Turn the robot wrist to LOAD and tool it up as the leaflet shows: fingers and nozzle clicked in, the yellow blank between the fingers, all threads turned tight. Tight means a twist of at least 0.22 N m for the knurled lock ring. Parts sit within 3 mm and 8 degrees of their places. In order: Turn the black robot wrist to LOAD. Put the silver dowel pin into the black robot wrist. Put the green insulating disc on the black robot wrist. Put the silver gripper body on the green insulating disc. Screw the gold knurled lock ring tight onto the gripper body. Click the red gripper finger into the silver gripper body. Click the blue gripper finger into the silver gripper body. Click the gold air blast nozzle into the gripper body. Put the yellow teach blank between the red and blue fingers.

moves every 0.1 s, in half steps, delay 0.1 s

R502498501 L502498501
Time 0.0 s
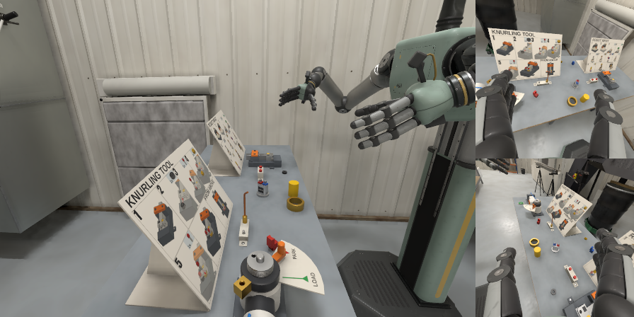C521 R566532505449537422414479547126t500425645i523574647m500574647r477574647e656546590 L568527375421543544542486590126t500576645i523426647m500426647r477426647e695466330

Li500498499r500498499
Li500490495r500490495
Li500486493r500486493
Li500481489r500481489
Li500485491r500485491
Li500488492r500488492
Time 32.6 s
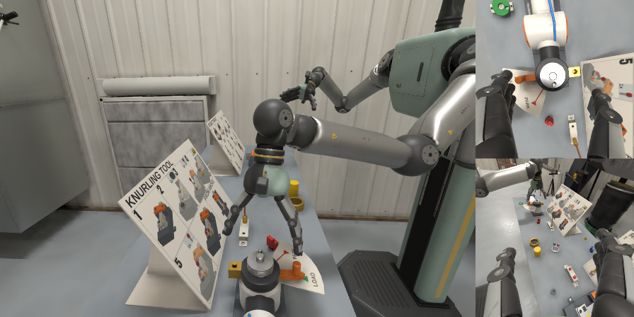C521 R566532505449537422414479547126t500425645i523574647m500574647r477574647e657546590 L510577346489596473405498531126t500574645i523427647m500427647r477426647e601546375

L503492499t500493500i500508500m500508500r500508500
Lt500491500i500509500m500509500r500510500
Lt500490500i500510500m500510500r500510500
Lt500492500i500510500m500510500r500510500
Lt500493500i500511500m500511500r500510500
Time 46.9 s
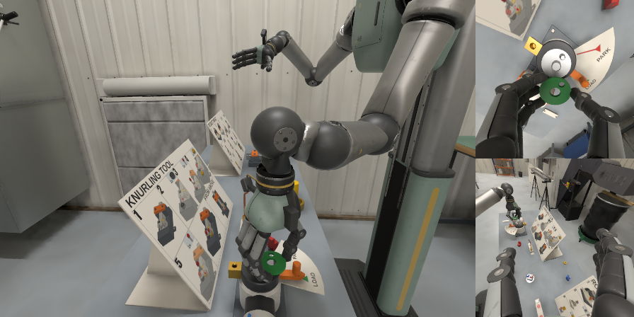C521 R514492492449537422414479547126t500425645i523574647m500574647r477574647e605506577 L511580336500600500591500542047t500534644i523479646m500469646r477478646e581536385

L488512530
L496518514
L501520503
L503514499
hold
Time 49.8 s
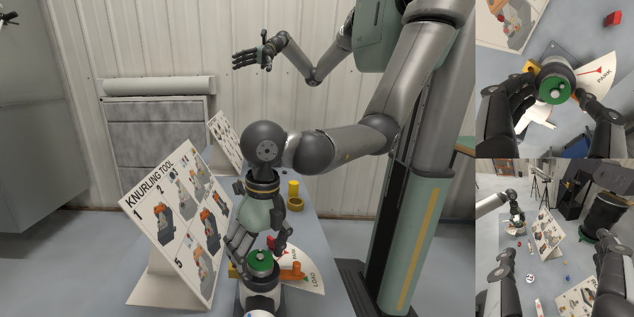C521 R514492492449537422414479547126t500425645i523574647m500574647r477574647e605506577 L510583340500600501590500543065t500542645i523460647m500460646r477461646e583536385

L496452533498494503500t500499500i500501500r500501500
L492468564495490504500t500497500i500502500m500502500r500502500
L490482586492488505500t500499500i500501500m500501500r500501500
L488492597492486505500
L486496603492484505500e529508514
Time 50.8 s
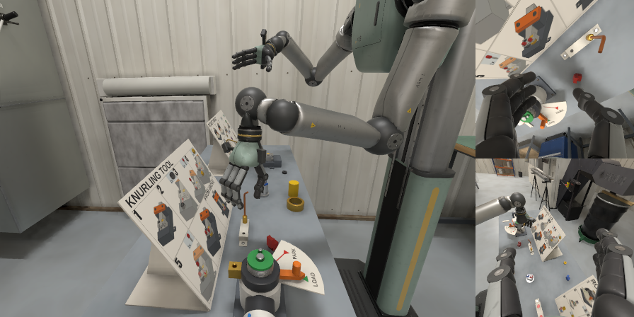C521 R514492492449537422414479547126t500425645i523574647m500574647r477574647e605506577 L505575387494599487575513565060t500539645i523462647m500462646r477462646e594540393

L517500603502482504500
L523502601504482505500
L529504595507482504500e515502521
L534506595509482504500
L536512595511484505500
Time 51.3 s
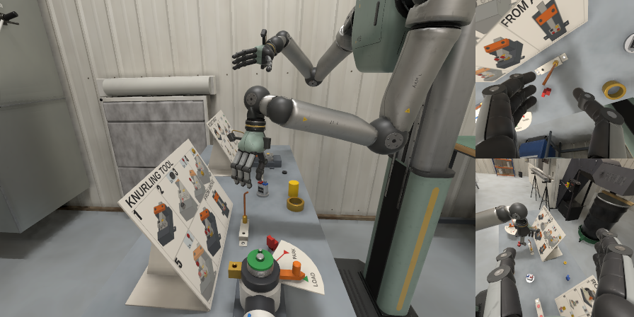C521 R514492492449537422414479547126t500425645i523574647m500574647r477574647e605506577 L511575415492599490562513577060t500539645i523462647m500462646r477462646e599541397

L538518593513488506500
L539526591515494510500
L536534588517498511500
L538544582518504512500
L537550579522508514500
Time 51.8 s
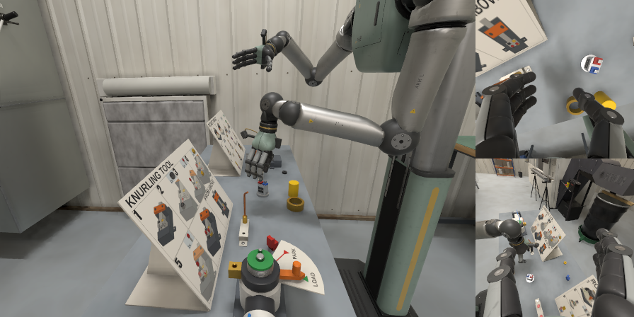C521 R515492492449537422414479547126t500425645i523574647m500574647r477574647e605506577 L521584440484599503557507582060t500539645i523462647m500462646r477462646e607542395

L533552571522512514500
L529554562520512513500
L523544546517510511500
L516528527513508509500
L509516513e500500486
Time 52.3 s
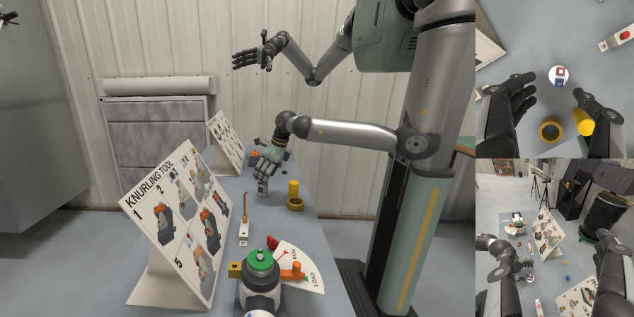C521 R514492492449537422414479547126t500425645i523574647m500574647r477574647e605506577 L528596456475595520564501577060t500539645i523462647m500462646r477462646e611542386

L503506502503502502500
hold
L501498498
hold
hold
hold
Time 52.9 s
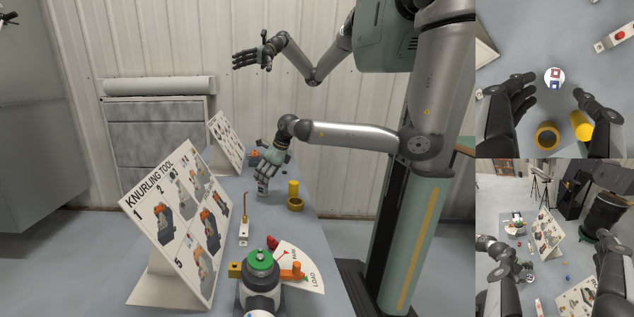C521 R514492492449537422414479547126t500425645i523574647m500574647r477574647e605506577 L529597457474594522564500577060t500539645i523462647m500462646r477462646e611542385

hold
L500500496
hold
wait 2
L497514501500502500500t500497500i500504500m500503500r500503500
L491530503503504499500t500495500i500505500m500505500r500505500
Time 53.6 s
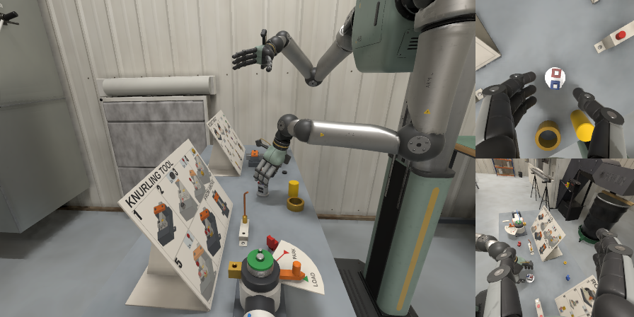C521 R515492492449537422414479547126t500425645i523574647m500574647r477574647e605506577 L528599457475594522565500576058t500538645i523463647m500463647r477463646e610542385

L487538506503504499500i500505500m500505500r500505500
L488536507t500495500i500505500m500505500r500505500
L491530506t500495500i500505500m500505500r500505500
L495524504t500495500i500505500m500505500r500505500
L499514502t500495500i500505500m500505500r500505500
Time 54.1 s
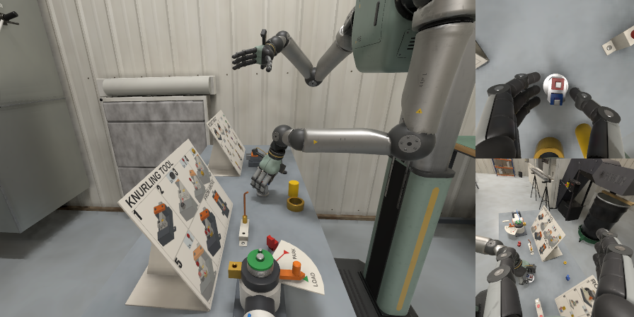C521 R514492492449537422414479547126t500425645i523574647m500574647r477574647e605506577 L525608459475594523566499575045t500532645i523470647m500470647r477470646e606541386

Lt500495500i500505500m500505500r500505500
Lt500495500i500505500m500505500r500505500
Lt500495500i500505500m500505500r500505500
Lt500495500i500505500m500505500r500505500
Lt500495500i500505500m500505500r500505500
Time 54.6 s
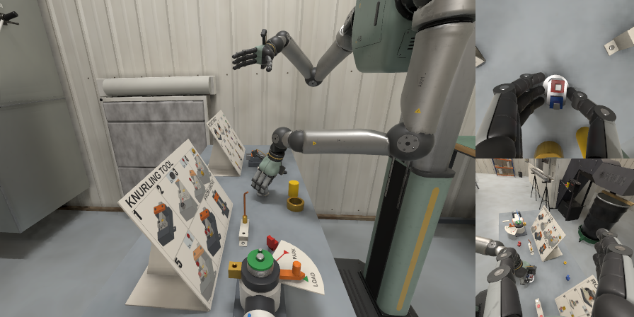C521 R514492492449537422414479547126t500425645i523574647m500574647r477574647e605506577 L525608459475594523566499575031t500526645i523477647m500477647r477478646e606541386

Lt500495500i500505500m500505500r500505500
Lt500501500i500505500m500505500r500505500
Li500505500m500502500r500505500
Li500505500m500500499r500505500
Li500506500r500505500
Li500501500r500505500
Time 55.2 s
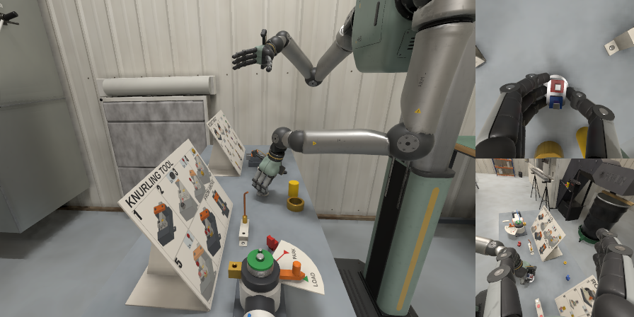C521 R514492492449537422414479547126t500425645i523574647m500574647r477574647e605506577 L525608459475594523566499575027t500526645i523485647m500481646r477485647e606541386

Lt500496499i500502499m500501500r500501499
Lt500487496i500506497m500506499r500504498
Lt500483495i500508497m500508498r500506497
Lt500485495
L500494496t500485495i500509497m500507498r500508497
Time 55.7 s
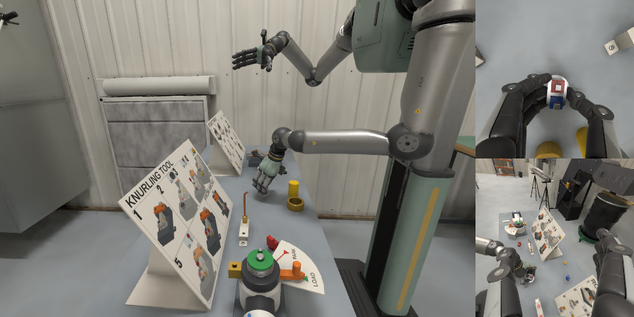C521 R514492492449537422414479547126t500425645i523574647m500574647r477574647e605506577 L525608459475594523566499575023t500523644i523486647m500482646r477487646e606541386

L500478493
L500462488502496501500t500485495m500508498
L500464474500484500500t500484494r500508497
L499474457500474500500t500483494i500510496m500509497r500509497
L497478446500468500500t500481493i500511496m500510497e512496470
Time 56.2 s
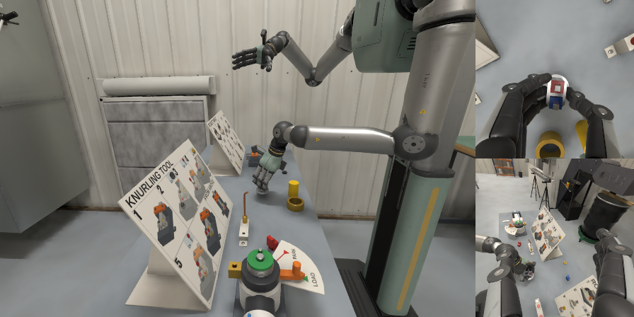C521 R515492492449537422414479547126t500425645i523574647m500574647r477574647e605506577 L524601452472594520555499584023t500523644i523486647m500482646r477487646e610542384

L497480438500464500500t500480492m500511496r500510496
L496480436499464502500
L495478437499464502500
L495476437500462500500
L495478437500462500500
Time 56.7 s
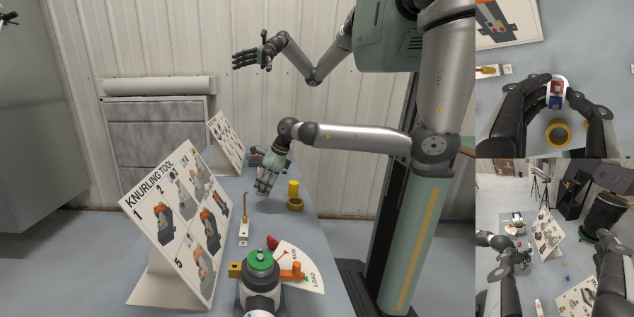C521 R514492492449537422414479547126t500425645i523574647m500574647r477574647e605506577 L522596436467594510526499597023t500522644i523486647m500482646r477487646e614540376

L497478438499464502500
L497476438499464502500
L497476438500464500500
L497476438500462500500
L496474440500462500500
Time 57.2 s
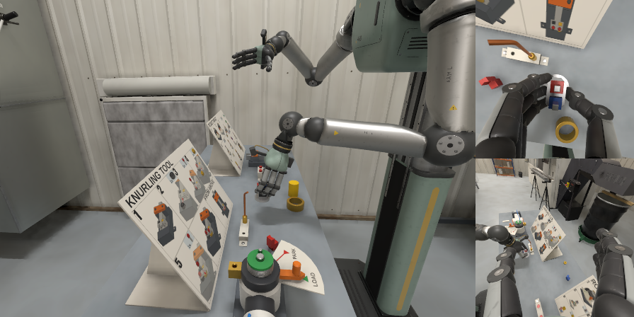C521 R514492492449537422414479547126t500425645i523574647m500574647r477574647e605506577 L521590419466594497490499600023t500522644i523486647m500482646r477487646e614538368

L496472440499462502500
L497474441499464502500
L497474438500464500500
L497474441500462500500
L497472441499462502500
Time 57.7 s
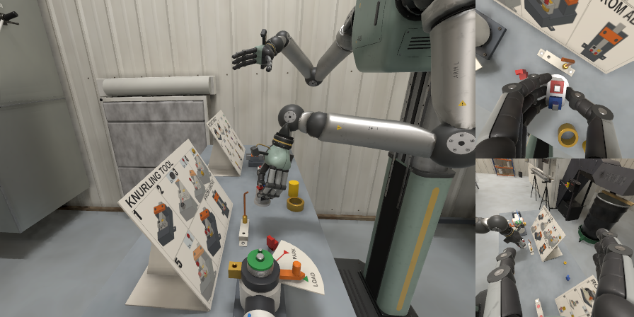C521 R514492492449537422414479547126t500425645i523574647m500574647r477574647e605506577 L519583401469594484453499588023t500522644i523486647m500482646r477487646e611536360

L496474440500464500500e488494482
L493474436500462500500e488496490
L494476439498462499500e484494487
L491476440498464499500
L492478438500464500500
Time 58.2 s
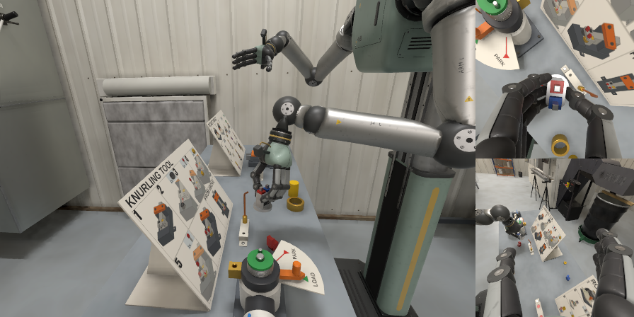C521 R514492492449537422414479547126t500425645i523574647m500574647r477574647e605506577 L517577384477594474425500566023t500522644i523486647m500482646r477487646e608534356

L492480438500462500500
L491480437500462500500
L488482438500464500500
L489482436500464500500
L489482436499462502500
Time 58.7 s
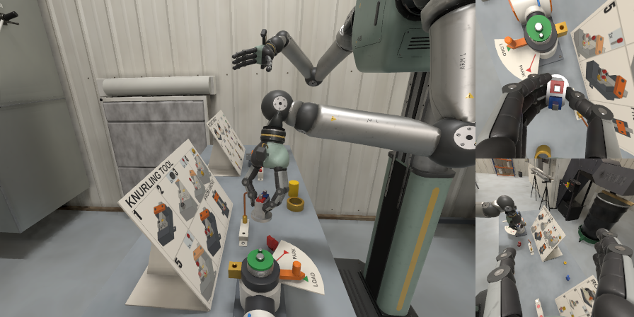C521 R514492492449537422414479547126t500425645i523574647m500574647r477574647e605506577 L514573368487594469408500539023t500522644i523486647m500482646r477487646e603532354

L491482440500464500500
L491484444500466500500
L492486457500474500500t500481493m500512495
L495490468500482500500
L499492483
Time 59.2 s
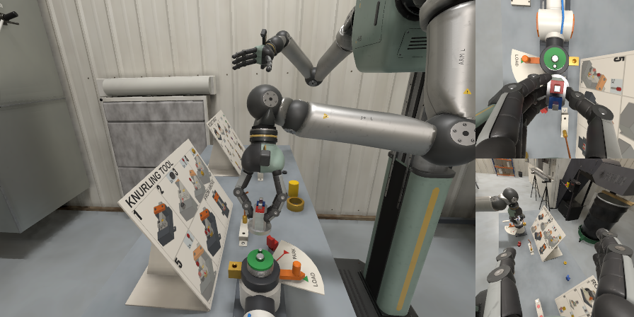C521 R514492492449537422414479547126t500425645i523574647m500574647r477574647e605506577 L511570354497594466401500511023t500522644i523486647m500482646r477487646e598531352

L502496494499498502500
hold
hold
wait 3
L503496502
hold
